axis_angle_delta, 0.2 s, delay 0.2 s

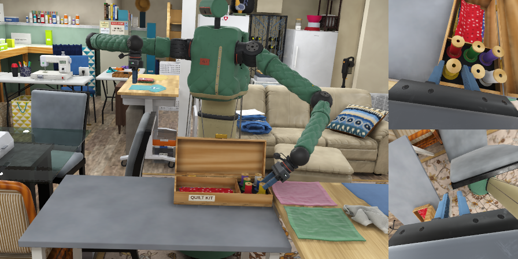R 556 -336 473, 0 0 -100, -98 -21 0, 20. L 839 456 97, 23 -68 -70, -95 -32 0, 42. Base. Camera 2553 593 836, -92 -26 -28, -29 96 5

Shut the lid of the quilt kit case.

right position: 0.0 0.0 0.0
left position: -0.9 1.9 3.8; rotation: 0.70 0.23 -0.68 0.7
base: 0.0 0.0 0.0
